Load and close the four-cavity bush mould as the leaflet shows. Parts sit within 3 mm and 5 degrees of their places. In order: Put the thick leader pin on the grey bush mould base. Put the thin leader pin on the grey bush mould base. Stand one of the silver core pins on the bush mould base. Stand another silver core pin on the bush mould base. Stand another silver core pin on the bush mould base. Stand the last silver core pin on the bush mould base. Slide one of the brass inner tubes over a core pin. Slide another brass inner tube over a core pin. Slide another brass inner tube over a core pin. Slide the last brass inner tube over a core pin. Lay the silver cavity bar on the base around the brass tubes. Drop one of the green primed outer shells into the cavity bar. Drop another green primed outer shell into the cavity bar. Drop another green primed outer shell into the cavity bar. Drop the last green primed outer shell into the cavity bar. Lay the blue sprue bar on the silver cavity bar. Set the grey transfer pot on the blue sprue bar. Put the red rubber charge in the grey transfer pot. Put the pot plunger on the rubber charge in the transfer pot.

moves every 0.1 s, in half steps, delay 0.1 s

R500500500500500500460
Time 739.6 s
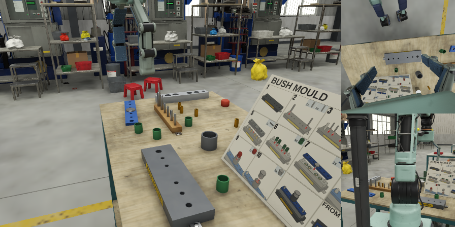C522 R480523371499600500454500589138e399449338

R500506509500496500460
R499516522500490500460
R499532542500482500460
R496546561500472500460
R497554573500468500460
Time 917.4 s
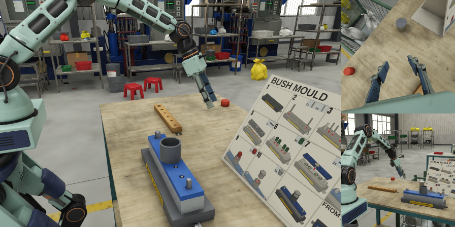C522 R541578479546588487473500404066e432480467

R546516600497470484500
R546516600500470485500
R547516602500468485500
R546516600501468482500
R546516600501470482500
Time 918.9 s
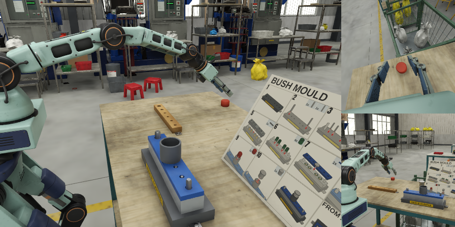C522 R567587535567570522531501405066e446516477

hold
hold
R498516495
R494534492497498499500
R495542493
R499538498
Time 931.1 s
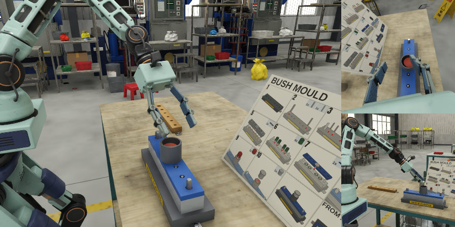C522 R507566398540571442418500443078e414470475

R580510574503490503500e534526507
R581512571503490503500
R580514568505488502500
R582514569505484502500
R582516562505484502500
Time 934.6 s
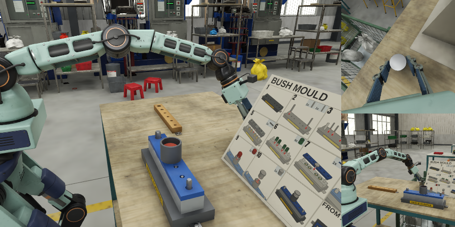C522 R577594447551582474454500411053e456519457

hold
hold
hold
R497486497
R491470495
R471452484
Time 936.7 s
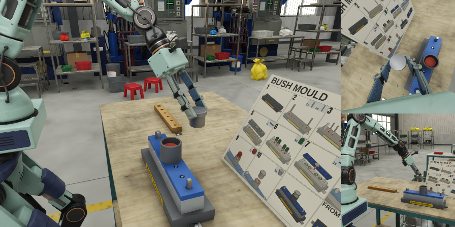C522 R512559406547582467443500418052e407456449

R432480420500516500500
R439486426498514501500
R455492441498512501500
R469498459500510500500
R486502478
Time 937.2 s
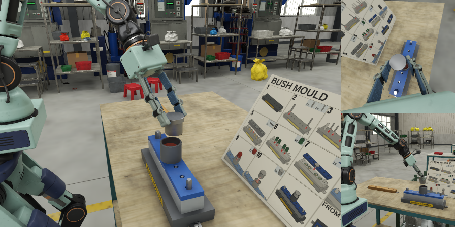C522 R498557389543582463434501425052e399452443

R496502491
R497500499498500501500
R498498501
hold
hold
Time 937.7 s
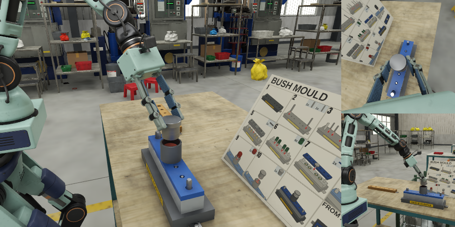C522 R497558387542582462433500426052e400452443

hold
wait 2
R498508501499500498500
R498520501498500496500
R496526502
R498522501
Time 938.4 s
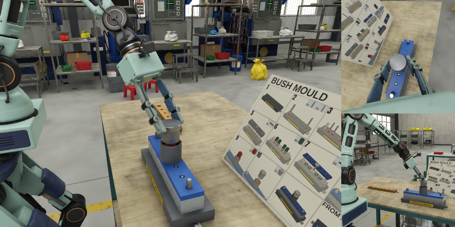C522 R497562388544581461433500425052e402453444

R498516501
R500510500
hold
hold
hold
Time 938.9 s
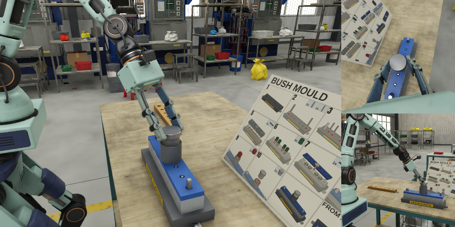C522 R497565387543581461433500426052e404454445

hold
hold
R498494501
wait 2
R500496500
hold
R500500500500500500515
hold
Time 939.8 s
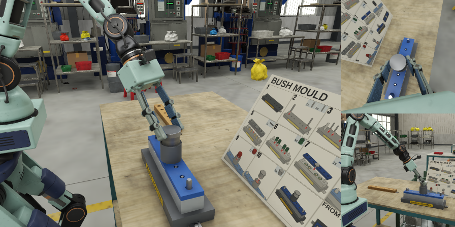C522 R497565387544581461433501425056e404454444

hold
hold
hold
hold
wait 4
R500482500
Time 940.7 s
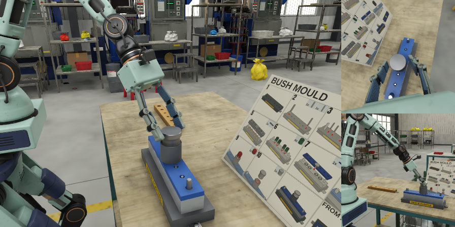C522 R497565387544581461433500426068e404454445

R497462499e474490500
R488442497e457484492
R477432493e438478477
R453440483e420474456
R433454477
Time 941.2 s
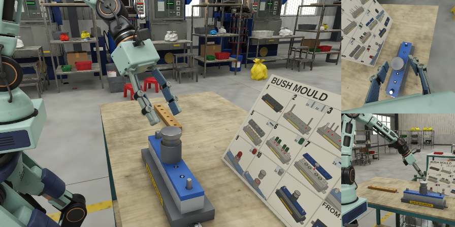C522 R491551386544581462433500425067e390449439

R436472478
R453484483
R474490490
R487494495
hold
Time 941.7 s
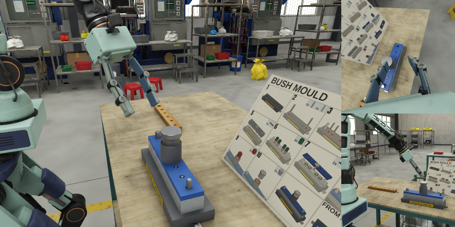C522 R480546382544581462433501425067e374447423

hold
hold
hold
hold
hold
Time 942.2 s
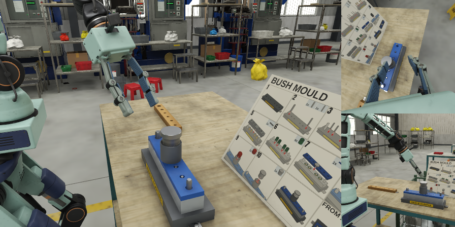C522 R480546382544581461433500425068e374447424

hold
hold
hold
hold
hold
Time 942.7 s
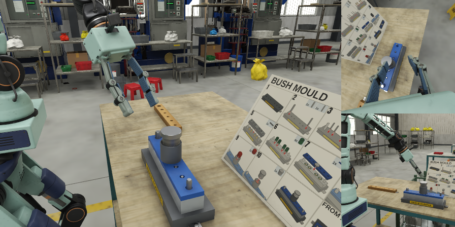C522 R480546382544581461433500425068e374447424

done
